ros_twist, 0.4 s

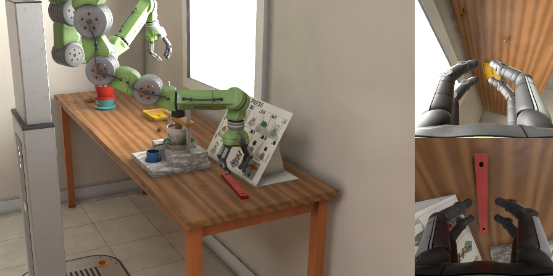R 506 -433 841, 0 0 -100, -98 17 0, 40, tips 18 -28 147, 18 28 147, -18 28 146, -18 -27 146. L 546 351 1131, 32 11 -94, -94 17 -30, 20, tips 18 18 147, 18 -18 146, -18 -18 146, -18 18 147. Base. Camera -415 -2071 1540, 42 86 -30, 90 -44 0

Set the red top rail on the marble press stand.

right_twist: {linear: {x: 0.002, y: 0.003, z: -0.020}, angular: {x: 0.00, y: 0.00, z: 0.00}}
right_gripper: {position: 0.041}
right_thumb: {thumb_x: 0.000, thumb_y: 0.000, thumb_z: 0.000}
right_index: {index_x: 0.000, index_y: 0.000, index_z: 0.000}
right_middle: {middle_x: 0.000, middle_y: 0.000, middle_z: 0.000}
right_ring: {ring_x: 0.000, ring_y: 0.000, ring_z: 0.000}
left_twist: {linear: {x: 0.000, y: 0.000, z: 0.000}, angular: {x: 0.00, y: 0.00, z: 0.00}}
left_gripper: {position: 0.020}
left_thumb: {thumb_x: 0.000, thumb_y: 0.000, thumb_z: 0.000}
left_index: {index_x: 0.000, index_y: 0.000, index_z: 0.000}
left_middle: {middle_x: 0.000, middle_y: 0.000, middle_z: 0.000}
left_ring: {ring_x: 0.000, ring_y: 0.000, ring_z: 0.000}
cmd_vel: {linear: {x: 0.000, y: 0.000}, angular: {z: 0.000}}
